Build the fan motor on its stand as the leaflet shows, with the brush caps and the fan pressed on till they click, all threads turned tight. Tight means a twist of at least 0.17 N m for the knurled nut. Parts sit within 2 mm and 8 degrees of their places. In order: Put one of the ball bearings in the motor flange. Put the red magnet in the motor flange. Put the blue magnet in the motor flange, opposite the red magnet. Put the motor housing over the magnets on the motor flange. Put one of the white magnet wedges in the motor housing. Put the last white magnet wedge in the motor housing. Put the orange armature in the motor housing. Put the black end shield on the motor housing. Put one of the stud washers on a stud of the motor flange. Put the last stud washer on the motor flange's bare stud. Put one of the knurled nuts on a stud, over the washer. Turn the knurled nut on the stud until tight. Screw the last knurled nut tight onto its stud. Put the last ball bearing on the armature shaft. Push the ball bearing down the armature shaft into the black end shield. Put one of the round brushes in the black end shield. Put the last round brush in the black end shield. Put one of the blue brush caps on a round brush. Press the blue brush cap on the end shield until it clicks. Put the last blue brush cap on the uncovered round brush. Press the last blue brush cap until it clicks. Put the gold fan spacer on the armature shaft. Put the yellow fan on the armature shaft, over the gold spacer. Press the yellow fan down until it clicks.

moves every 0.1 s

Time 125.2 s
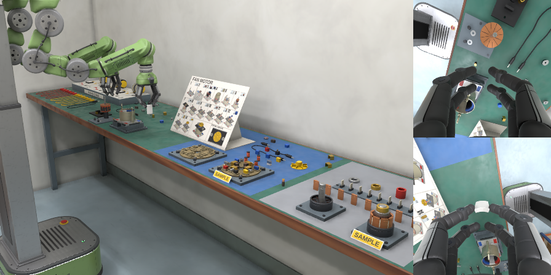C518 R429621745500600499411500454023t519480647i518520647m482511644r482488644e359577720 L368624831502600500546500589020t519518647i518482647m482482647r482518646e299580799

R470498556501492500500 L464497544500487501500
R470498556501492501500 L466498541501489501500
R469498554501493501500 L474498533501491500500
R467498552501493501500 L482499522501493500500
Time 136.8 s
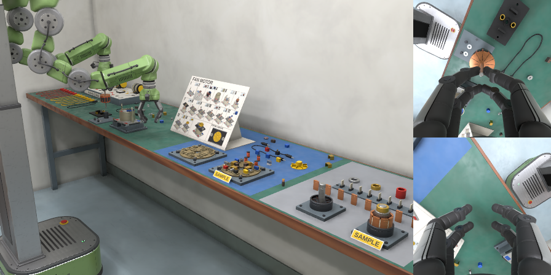C518 R433638740499600500400499498034t519475647i518525647m482525647r482475647e360587719 L361621839501600500539499592001t519508646i518490646m482495645r482505645e296577801

L523464469500512501500
L530466462500513500500
L534471456500514500500
L536478452500514500500
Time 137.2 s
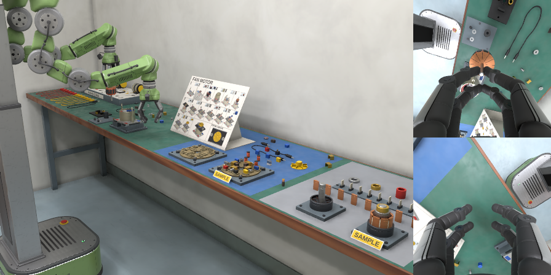C518 R433638740499600499400499498034t519475647i518525647m482525647r482475647e360587719 L374606823501600500557499582001t519508646i518490646m482495645r482505645e304568799

L537486450499513500500e530490489
L536495451499511500500e530495488
L534503455500509500500e528495487
L529512462500505500500
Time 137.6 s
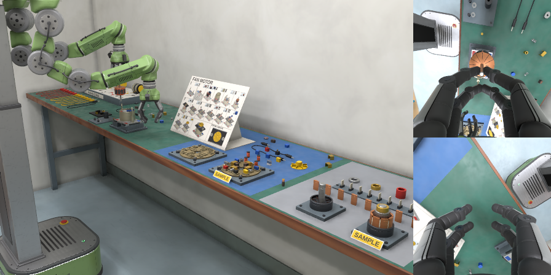C518 R433638740500600499400500498034t519475647i518525647m482525647r482475647e360587719 L388604805500600500568500573001t519508646i518490646m482495645r482505645e316564794

L522520471500503499500
L513526481
L506528490
L501524497
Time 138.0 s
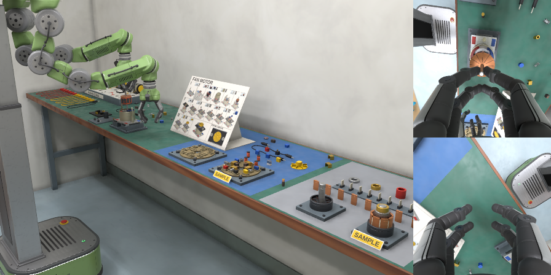C518 R433638740499600500400499498034t519475647i518525647m482525647r482475647e360587719 L397615794500600500572500570001t519508646i518490646m482495645r482505645e321569791

L499518501
L498510501
L498505500
hold
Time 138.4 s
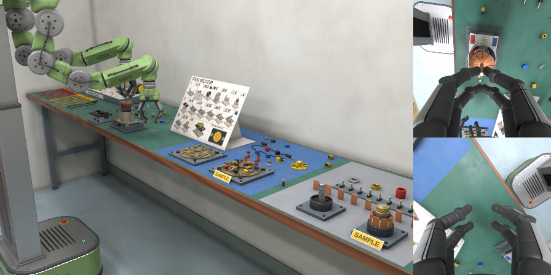C518 R433638740499600500400499498034t519475647i518525647m482525647r482475647e360587719 L398621794501600500571500570001t519508646i518490646m482495645r482505645e321573791

hold
hold
L498498501
hold
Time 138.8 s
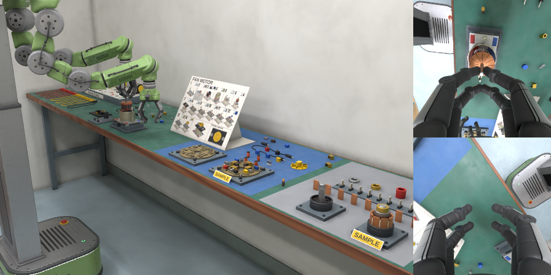C518 R433638740499600500400499498034t519475647i518525647m482525647r482475647e360587719 L398621794501600500571499570001t519508646i518490646m482495645r482505645e321573791

hold
L499498500
L499499500
L498501501
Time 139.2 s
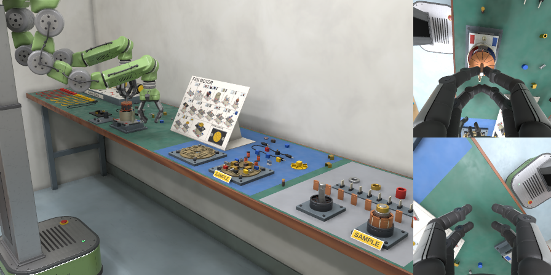C518 R433638740499600500400499498034t519475647i518525647m482525647r482475647e360587719 L398622794501600500571499570001t519508646i518490646m482495645r482505645e321573791

L498502501
L498503501i501535478
L498502500
L498502500
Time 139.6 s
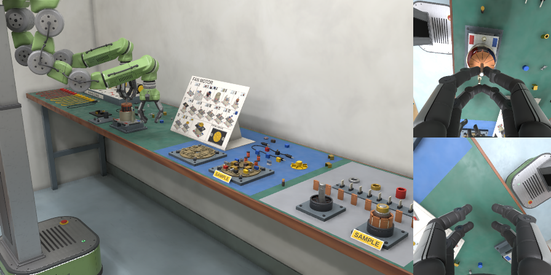C518 R433638740499600500400499498034t519475647i518525647m482525647r482475647e360587719 L398624794501600500571499570001t519508646i518490646m482495645r482505645e320574791

L498501500
L498501500
L498501500
hold
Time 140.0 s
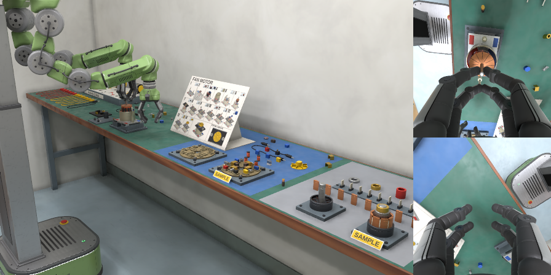C518 R433638740499600500400499498034t519475647i518525647m482525647r482475647e360587719 L397625794501600500571500570001t519508646i518490646m482495645r482505645e320575791

L499498500
hold
hold
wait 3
L497497500
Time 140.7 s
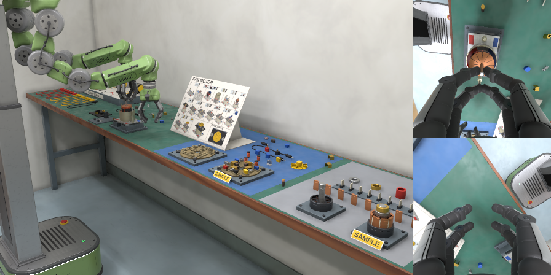C518 R433638740499600500400499498034t519475647i518525647m482525647r482475647e360587719 L397626794501600500571499570001t519508646i518490646m482495645r482505645e320575791

hold
hold
hold
L499502500
L499508500
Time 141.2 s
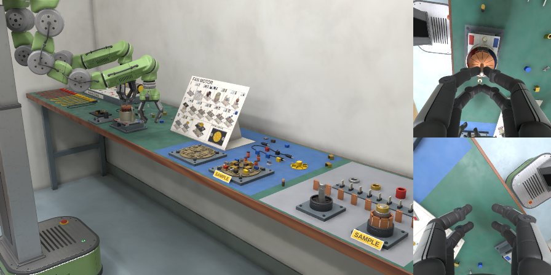C518 R433638740499600500400499498034t519475647i518525647m482525647r482475647e360587719 L397627794501600500571499570001t519508646i518490646m482495645r482505645e320576791

L499511500
L499511500
L498509501
L498506500
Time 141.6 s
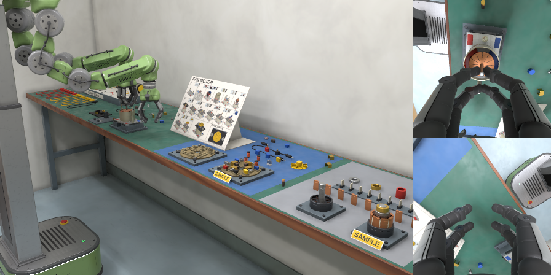C518 R433638740499600500400499498034t519475647i518525647m482525647r482475647e360587719 L397633794501600500571500570001t519508646i518490646m482495645r482505645e320578791

L498503500
hold
hold
hold
L499497500
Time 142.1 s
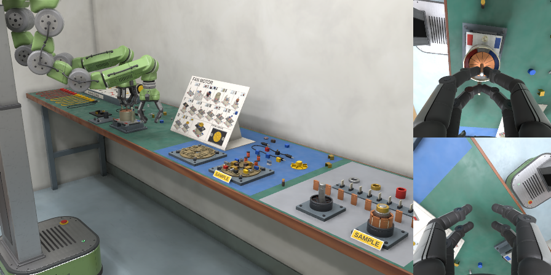C518 R433638740499600500400499498034t519475647i518525647m482525647r482475647e360587719 L397633794501600500571499570001t519508646i518490646m482495645r482505645e320578791

hold
hold
hold
hold
hold
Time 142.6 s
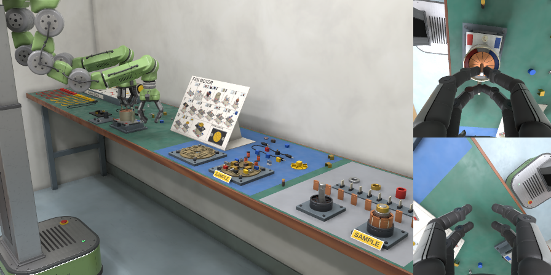C518 R433638740499600500400499498034t519475647i518525647m482525647r482475647e360587719 L397633794501600500571499570001t519508646i518490646m482495645r482505645e320578791

Lm500530479r500471479
Lm500529479r500472479
Lt499477487i500534479m500527481r500474481
L498500500t500489495i500518492m500512493r500488493
L498501500t501500500i500501500m500496501r500503501
L497501501t500501500i500499500m500495501r500504501
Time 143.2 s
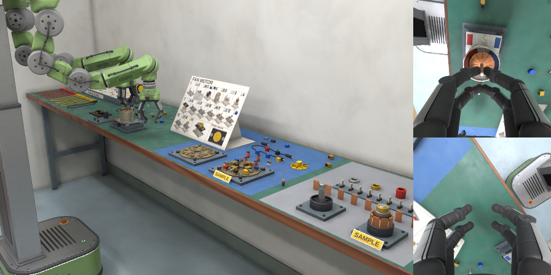C518 R433638740499600500400499498034t519475647i518525647m482525647r482475647e360587719 L398633794501600500571499570003t519509647i518490647m482494645r482506645e320578791

Lt500501500i500498500m500495501r500505501
Lt500501499i500498499m500496500
Lt500503499i500497499m500497500r500503500
Lt500507499i500494499m500492500r500507500
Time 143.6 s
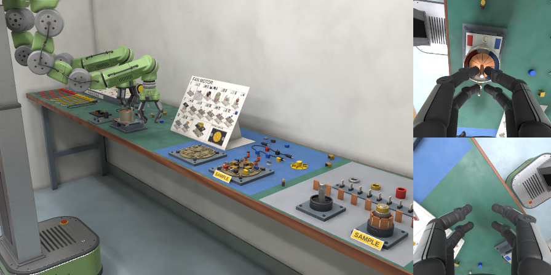C518 R433639740499600500400499498034t519475647i518525647m482525647r482475647e360587719 L397633794501600500571499570008t519511646i518487646m482489646r482511646e320579791

Lt500506500i500495500m500493501r500507501
Li500497501
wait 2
Li500501500
hold
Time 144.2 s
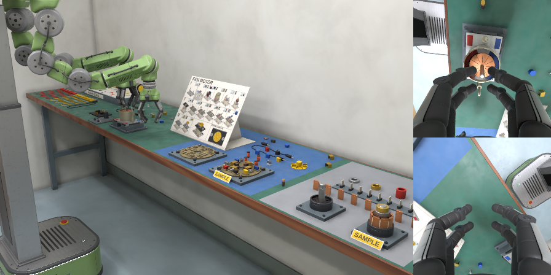C518 R433638740499600500400499498034t519475647i518525647m482525647r482475647e360587719 L397633794501600500571499570018t519517646i518483647m482483646r482517646e320579791

Lm500501500r500499500
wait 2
L499489500
L497479502500499500500t500501500i500499500m500499500r500501500
L491474511500495500500
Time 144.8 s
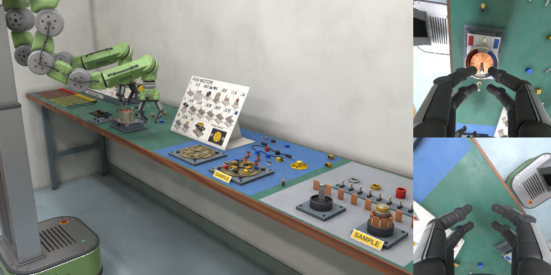C518 R433638740499600500400499498034t519475647i518525647m482525647r482475647e360587719 L397629794501600500571499570018t519517646i518483647m482483646r482517646e320577791

L482476522500490500500
L473485535500486500500m500499500
L466497543500482500500
L463506547500478501500
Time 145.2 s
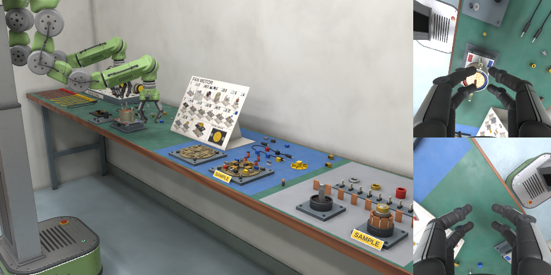C518 R433638740499600500400499498034t519475647i518525647m482525647r482475647e360587719 L385624810502600500553499585019t519518646i518482647m482482646r482518647e311576795

L463511548500475501500
L464514547500473501500
L465516546500472500500
L465517545501471500500
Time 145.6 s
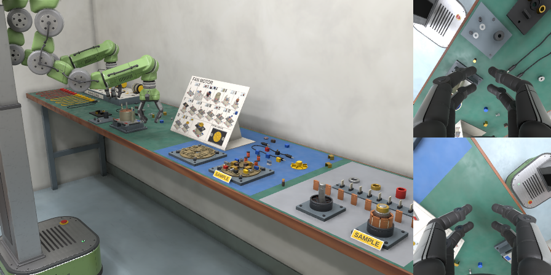C518 R433638740499600500400499498034t519475647i518525647m482525647r482475647e360587719 L370630829501600500516500599020t519518646i518482647m482482646r482518647e301579799

L465518545501470501500
L465517546500470501500
L465517546500471500500
L464517545501473500500
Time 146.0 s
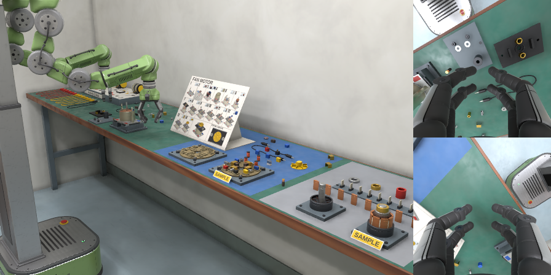C518 R433638740499600500400499498034t519475647i518525647m482525647r482475647e360587719 L356637849501600500473501596020t519518646i518482647m482482646r482518647e294581803

L464518545501474500500
L466517544501477500500
Re501499500 L468516542501480501500e497509514
L475514532501484501500
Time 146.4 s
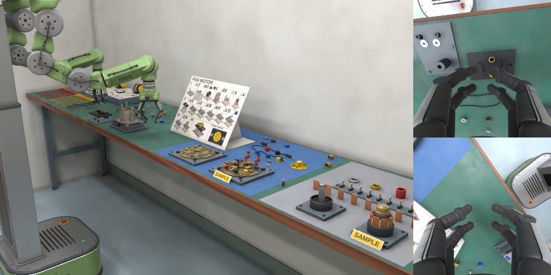C518 R433638740499600500400499498034t519475647i518525647m482525647r482475647e360587719 L342645867500600500444500583020t519518646i518482647m482482646r482518647e291584808

L483511521501487500500
L492505510501493500500
hold
hold
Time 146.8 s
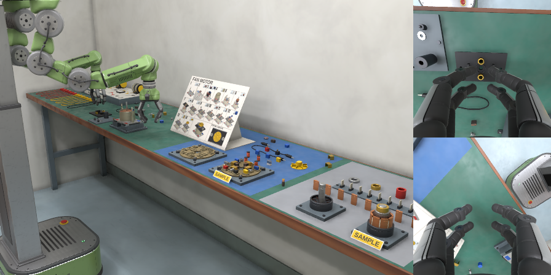C518 R433638740499600500400499498034t519475647i518525647m482525647r482475647e360587719 L339647871500600500436500577020t519518646i518482647m482482646r482518647e291585810

hold
hold
hold
L500500500
L501500499
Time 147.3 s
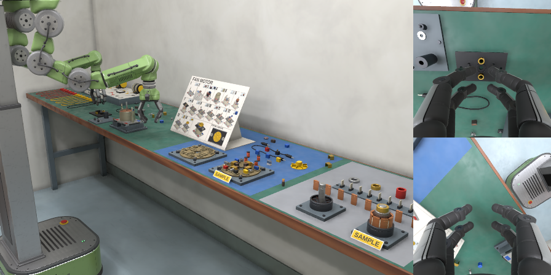C518 R433638740499600499400499498034t519475647i518525647m482525647r482475647e360587719 L339647871500600501437499577020t519518646i518482647m482482646r482518647e291586810

hold
hold
hold
L499509500e500498500
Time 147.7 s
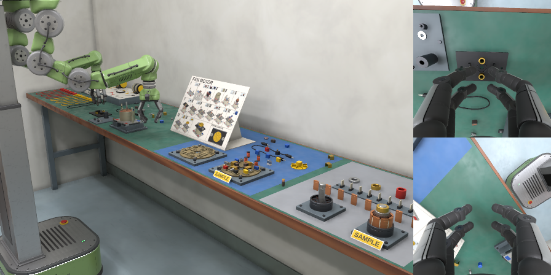C518 R433638740499600500400499498034t519475647i518525647m482525647r482475647e360587719 L340647871500600501437499577020t519518646i518482647m482482646r482518647e291586810

L499518500
L499525499
L500527499
L500522499
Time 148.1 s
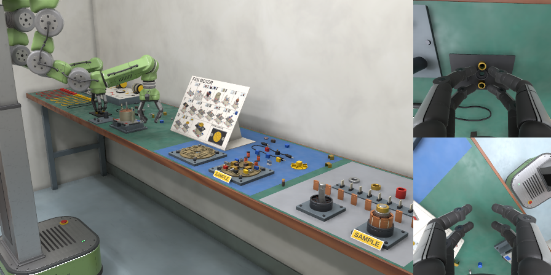C518 R433638740499600500400499498034t519475647i518525647m482525647r482475647e360587719 L340658871500600500437500577020t519518646i518482647m482482646r482518647e291587810

L499514499
L499506499
hold
L499501499
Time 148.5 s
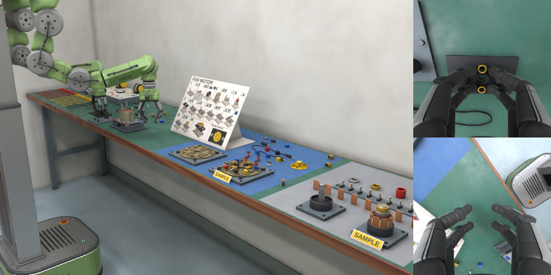C518 R433638740499600500400499498034t519475647i518525647m482525647r482475647e360587719 L340660870500600501437500578019t519518646i518483646m482482646r482518646e291588810

Lt500498500i500502500m500502500r500498500
Lt500496500i500504500m500504500r500496500
Lt500496500i500504500m500504500r500496500
Lt500496500i500504500m500504500r500496500
Lt500498499i500504499m500504499r500496499
Lt500492497i500512495m500512495r500487495
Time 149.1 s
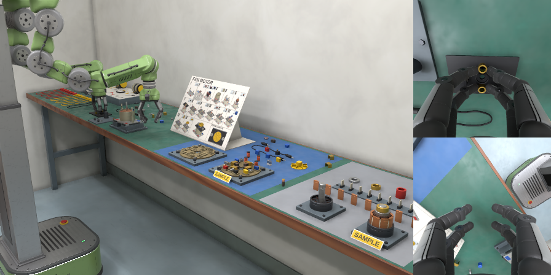C518 R433638740499600500400499498034t519475647i518525647m482525647r482475647e360587719 L340660870500600501437500577012t519514647i518486647m482486647r482514647e291588810

Lt500486493i500520490m500520490r500480490
Li500521490m500520490r500479490
hold
Lt500487494
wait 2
L499485500
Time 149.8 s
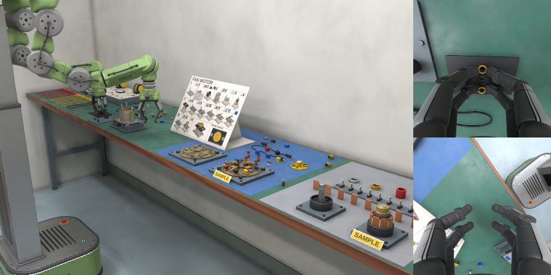C518 R433638740499600500400499498034t519475647i518525647m482525647r482475647e360587719 L340660870500600501437499577008t519513645i518488645m482488645r482513646e291588810

L501469499
L509456491
L518452480
L529459468
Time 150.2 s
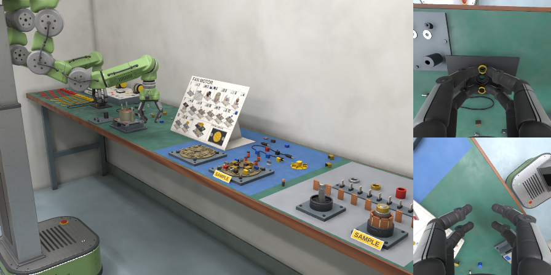C518 R433638740499600499400499498034t519475647i518525647m482525647r482475647e360587719 L343645867500600501437499577008t519513645i518488645m482488645r482513646e291583808

L538469460
L542475456
L543476455
L543477454
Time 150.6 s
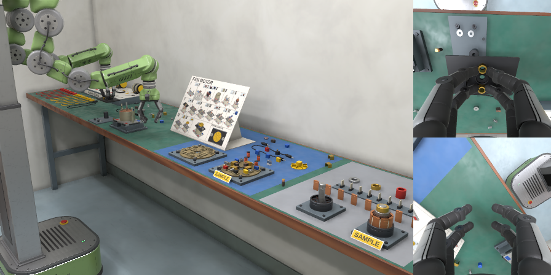C518 R433638740499600499400499498034t519475647i518525647m482525647r482475647e360587719 L358635852500600502437499577008t519513645i518488645m482488645r482513646e297578805

L542477454
L542477455
L542479454
L544483454
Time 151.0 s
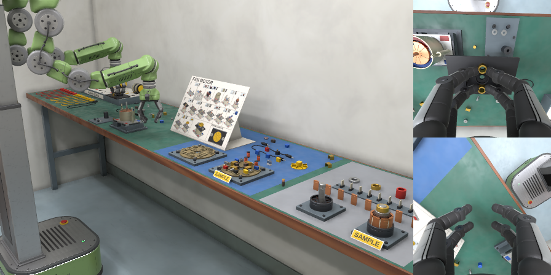C518 R433638740499600499400499498034t519475647i518525647m482525647r482475647e360587719 L376626833500600501437499577008t519513645i518488645m482488645r482513646e307571802

L544488453
L543492453
L541496455500499499500
L533498464
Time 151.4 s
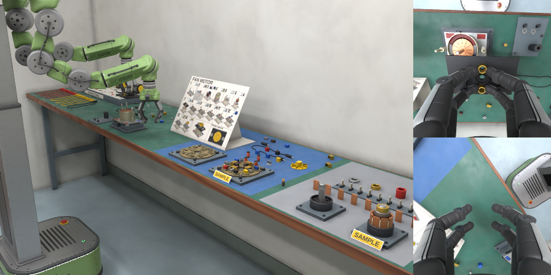C518 R433638740499600499400499498034t519475647i518525647m482525647r482475647e360587719 L397622811499600501436498577008t519513645i518488645m482488645r482513646e321565797

L523498475
L511499487
L502499496
hold
